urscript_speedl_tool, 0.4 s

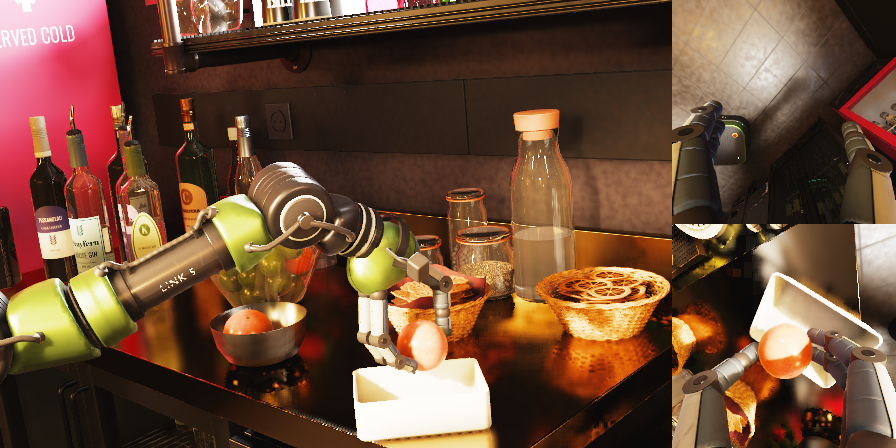R 62 351 926, 32 94 11, -78 33 -54, 48, tips 0 -32 145, 12 32 147, -12 33 146. L -1337 305 1275, -6 100 8, 17 -7 98, 126, tips 0 75 145, 12 -74 147, -12 -74 147. Camera 440, -2 21 98, 99 11 0

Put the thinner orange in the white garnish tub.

speedl(in_tool([-0.008, 0.019, 0.053, 0.00, 0.00, 0.00]), a=5) # right
rq_move(187) # right
set_thumb([0.000, 0.000, 0.000]) # right
set_index([0.000, 0.000, 0.000]) # right
set_middle([0.000, 0.000, 0.000]) # right
speedl(in_tool([0.000, 0.000, 0.000, 0.00, 0.00, 0.00]), a=5) # left
rq_move(0) # left
set_thumb([0.000, 0.000, 0.000]) # left
set_index([0.000, 0.000, 0.000]) # left
set_middle([0.000, 0.000, 0.000]) # left
